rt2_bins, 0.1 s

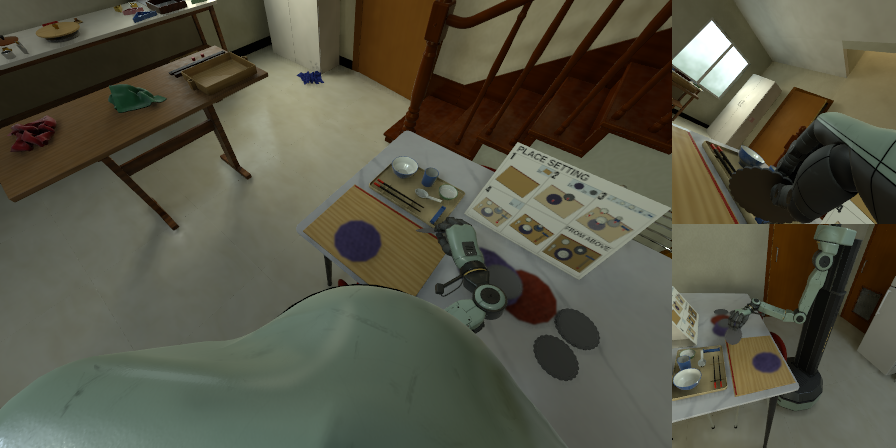R 592 -177 124, 65 25 -71, 66 26 70, 0, tips 20 45 147, 27 63 149, 5 64 149, -16 64 144. Base. Camera 96 21 810, 51 17 -84, 31 -95 0

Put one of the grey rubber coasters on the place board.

0 135 144 127 128 128 128 255 128 128 129 128 128 128 128 128 128 128 128 128 128 128 128
